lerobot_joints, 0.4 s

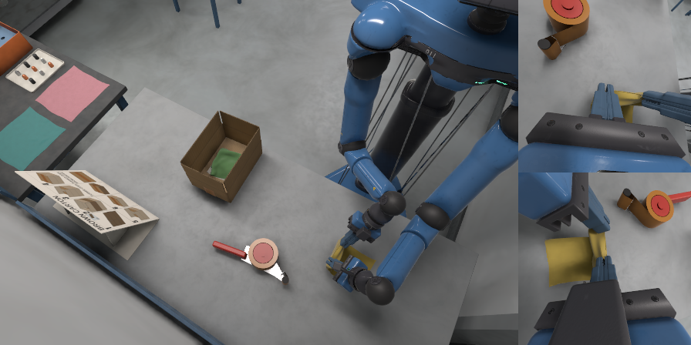R joints -42 7 115 -36 -104 22, 476 -26 122, 55 -27 -79, 0 -95 32, 3. L joints -13 31 77 41 -107 109, 557 -35 111, -19 -60 -78, -98 15 13, 3. Torso joints 671. Base. Camera 823 -96 1239, -35 -26 -90, -51 86 -5
{"right_j1.pos": -42.5, "right_j2.pos": 7.2, "right_j3.pos": 115.3, "right_j4.pos": -36.1, "right_j5.pos": -103.6, "right_j6.pos": 22.2, "right_grip.pos": 3, "left_j1.pos": -12.6, "left_j2.pos": 31.1, "left_j3.pos": 76.5, "left_j4.pos": 41.0, "left_j5.pos": -106.8, "left_j6.pos": 109.3, "left_grip.pos": 3, "t1.pos": 670.9, "forward.pos": 0.0, "left.pos": 0.0, "turn_left.pos": 0.0}

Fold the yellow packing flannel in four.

{"right_j1.pos": -42.5, "right_j2.pos": 6.8, "right_j3.pos": 114.6, "right_j4.pos": -35.9, "right_j5.pos": -102.9, "right_j6.pos": 22.7, "right_grip.pos": 6, "left_j1.pos": -12.6, "left_j2.pos": 31.0, "left_j3.pos": 75.7, "left_j4.pos": 40.7, "left_j5.pos": -106.1, "left_j6.pos": 108.6, "left_grip.pos": 0, "t1.pos": 676.0, "forward.pos": 0.0, "left.pos": 0.0, "turn_left.pos": 0.0}
